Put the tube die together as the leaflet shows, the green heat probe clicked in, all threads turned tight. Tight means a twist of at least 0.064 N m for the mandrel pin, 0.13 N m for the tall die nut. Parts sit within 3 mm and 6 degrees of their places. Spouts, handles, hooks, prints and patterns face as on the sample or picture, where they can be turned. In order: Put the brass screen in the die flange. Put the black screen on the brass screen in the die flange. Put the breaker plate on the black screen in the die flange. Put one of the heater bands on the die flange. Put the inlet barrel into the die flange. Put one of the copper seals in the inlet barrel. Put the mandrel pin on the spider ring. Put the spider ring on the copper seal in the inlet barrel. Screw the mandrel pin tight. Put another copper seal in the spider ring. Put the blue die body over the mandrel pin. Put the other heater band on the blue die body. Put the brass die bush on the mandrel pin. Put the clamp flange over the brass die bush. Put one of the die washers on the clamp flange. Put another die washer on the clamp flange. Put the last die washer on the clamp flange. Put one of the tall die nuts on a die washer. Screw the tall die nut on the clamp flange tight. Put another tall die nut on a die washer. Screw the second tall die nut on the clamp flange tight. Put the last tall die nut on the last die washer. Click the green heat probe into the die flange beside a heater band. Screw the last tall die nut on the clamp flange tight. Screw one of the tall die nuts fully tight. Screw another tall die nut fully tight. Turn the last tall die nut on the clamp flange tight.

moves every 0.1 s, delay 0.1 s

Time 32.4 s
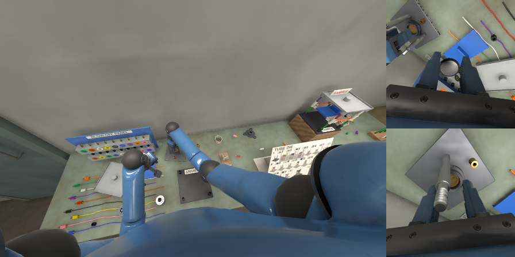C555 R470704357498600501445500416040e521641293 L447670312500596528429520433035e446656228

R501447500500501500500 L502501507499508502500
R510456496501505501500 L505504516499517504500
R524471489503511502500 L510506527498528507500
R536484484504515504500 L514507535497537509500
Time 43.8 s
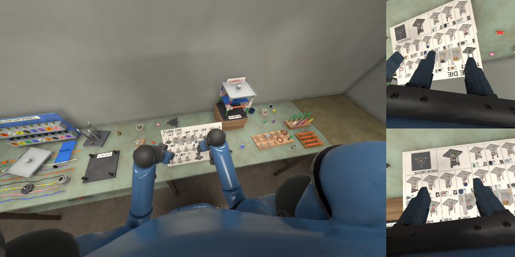C555 R518670335489596527404497472072e551656258 L469653320512588545407494536051e448656237

B525435500
B525433500
B525432500
B525432500
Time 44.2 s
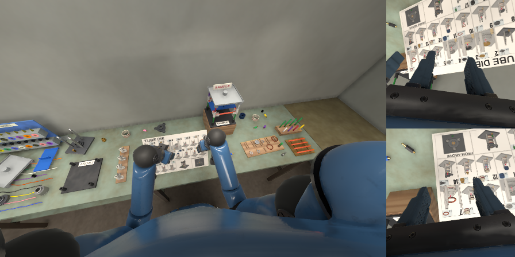C555 R518670336489596527404497472072e551656258 L469653320512588545407494536051e448656238

B526433500
B526433500
B525434500
B524436500
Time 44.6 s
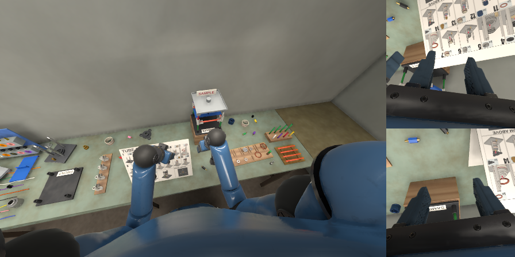C555 R518670336489596527404497472072e550656258 L469653320512588545407494536051e447656238

B524437500
B523439500
B521442500
B520446499
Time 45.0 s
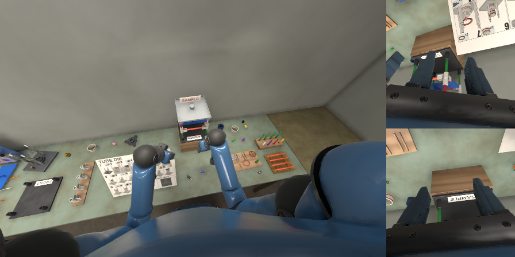C555 R518670335489596527404497472072e550656258 L469653320512588545407494536051e448656237

B519449499
B518453500
B516458501
B515462500
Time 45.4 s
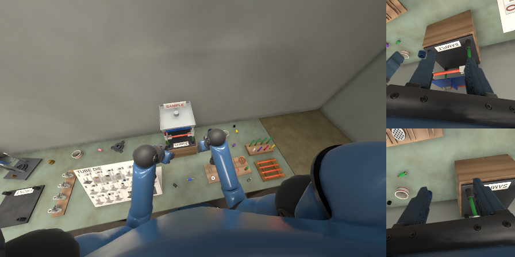C555 R518670335489596526404497472072e550656257 L469653320512588545407494536051e447656237

B513466500
B511471500
B509477500
B507482500
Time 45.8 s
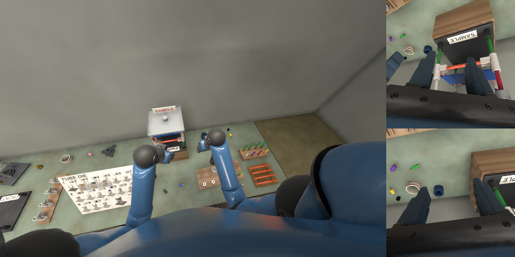C555 R518670335489596526404496472072e550656257 L469653320512588545407494536051e447656237

B505487500
B502493500
hold
hold
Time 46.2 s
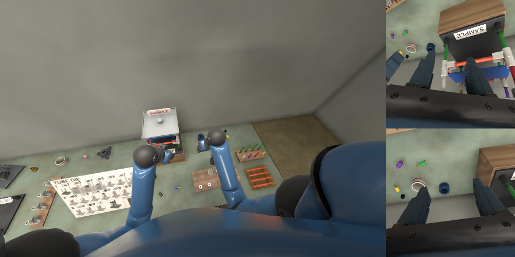C555 R518670335489596526404496472072e550656257 L469653320512588545407494536051e447656237

hold
hold
hold
hold
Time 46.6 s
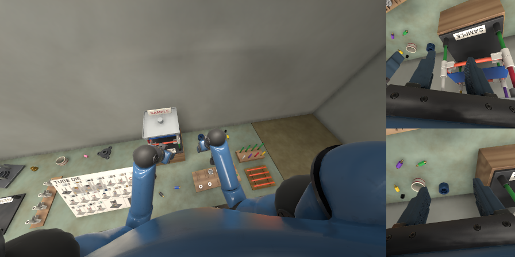C555 R518670336489596527404497472072e551656258 L469653320512588546407494536051e448656238

R507500503500502500500 L505505500499501501500
R514499507500505500500 L510511499498502502500
R525498513500509500500 L518520499497505503500
R536497519500513500500 L526529500495507504500
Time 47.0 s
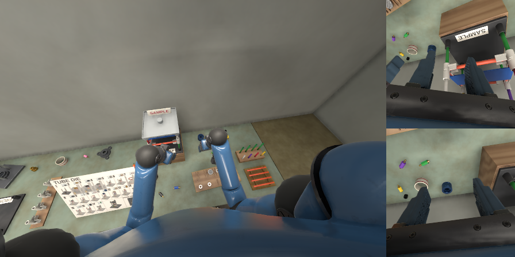C555 R521670337490596527403497476072e551656258 L471655320511589544407493537051e448656237

R543497524500515500500 L533535500494508504500
R547498526500516500500 L536537500493508504500
R548498526500515499500 L536538499493508505500
R547497524500515499500 L535538499493509504500
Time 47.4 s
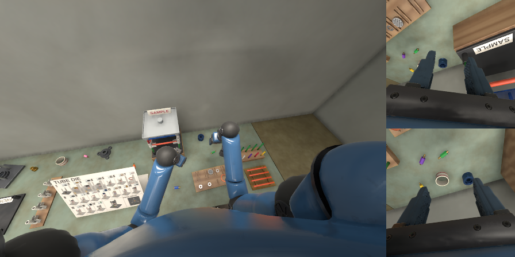C555 R539669347495596528400496497072e551656264 L485670320510593534413492548051e449656238

R544496523500514500500 L535538499493509503500
R540496521500511500500 L535537499493509503500
R529498515500508499500 L535537499493508503500
R518499509501505499500 L535537499493508503500
